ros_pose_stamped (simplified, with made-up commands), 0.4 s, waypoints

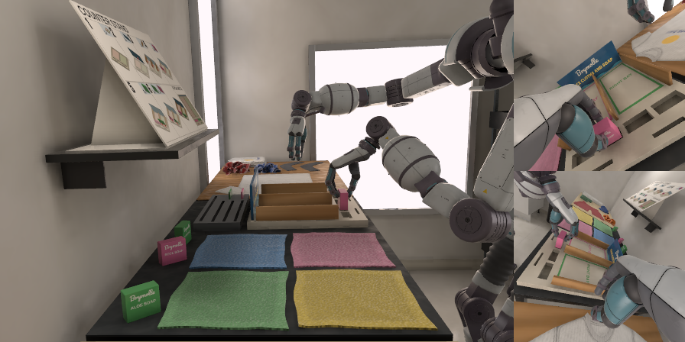R 644 -487 178, 1 -1 -100, 34 94 0, 25, tips 21 35 153, 30 81 155, 6 81 155. L 501 -185 86, 7 3 -100, -100 1 -6, 22, tips 22 -36 153, 29 -77 154, 6 -78 154. Base. Camera 703 1246 434, 7 -98 -18, -100 -6 -4
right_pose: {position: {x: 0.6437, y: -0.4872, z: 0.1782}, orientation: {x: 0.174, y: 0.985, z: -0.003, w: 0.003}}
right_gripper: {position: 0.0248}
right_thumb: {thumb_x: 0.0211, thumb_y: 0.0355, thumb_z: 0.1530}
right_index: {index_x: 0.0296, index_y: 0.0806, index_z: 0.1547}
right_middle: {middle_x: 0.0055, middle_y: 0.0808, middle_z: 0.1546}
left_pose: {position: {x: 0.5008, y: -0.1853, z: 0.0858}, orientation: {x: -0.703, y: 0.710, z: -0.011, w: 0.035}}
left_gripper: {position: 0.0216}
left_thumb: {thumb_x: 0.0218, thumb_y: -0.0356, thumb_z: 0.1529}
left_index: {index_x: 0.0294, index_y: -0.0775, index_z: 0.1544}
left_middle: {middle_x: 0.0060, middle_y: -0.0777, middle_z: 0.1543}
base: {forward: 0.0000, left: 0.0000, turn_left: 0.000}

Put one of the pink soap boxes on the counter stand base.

right_pose: {position: {x: 0.6437, y: -0.4871, z: 0.1780}, orientation: {x: 0.173, y: 0.985, z: -0.003, w: 0.003}}
right_thumb: {thumb_x: 0.0213, thumb_y: 0.0355, thumb_z: 0.1530}
right_index: {index_x: 0.0296, index_y: 0.0815, index_z: 0.1548}
right_middle: {middle_x: 0.0056, middle_y: 0.0809, middle_z: 0.1546}
left_pose: {position: {x: 0.5019, y: -0.1853, z: 0.0806}, orientation: {x: -0.703, y: 0.710, z: -0.014, w: 0.034}}
left_gripper: {position: 0.0072}
left_thumb: {thumb_x: 0.0229, thumb_y: -0.0526, thumb_z: 0.1481}
left_index: {index_x: 0.0298, index_y: -0.0659, index_z: 0.1505}
left_middle: {middle_x: 0.0056, middle_y: -0.0716, middle_z: 0.1524}
base: {forward: -0.0009, left: 0.0000, turn_left: -0.001}
